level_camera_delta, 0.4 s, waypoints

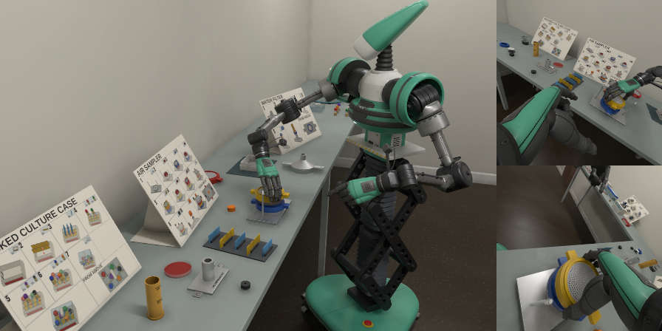R 82 751 1634, -2 100 -2, 36 -1 -93, 96, tips 15 -8 123, 21 112 120, 4 113 120, -13 109 120, -28 108 100. L 312 647 1414, -34 57 75, 91 0 41, 68, tips 15 9 124, 15 -103 124, 6 -44 74, -10 -40 66, -21 -39 60. Base. Camera 828, 0 36 93, 100 1 0

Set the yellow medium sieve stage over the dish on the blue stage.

R501519501499500504495t499526502i499489503m500494501r502492502l500500500 L500500500500500500501t499500500i500499500m500500500r500500500l500500500 B500500500
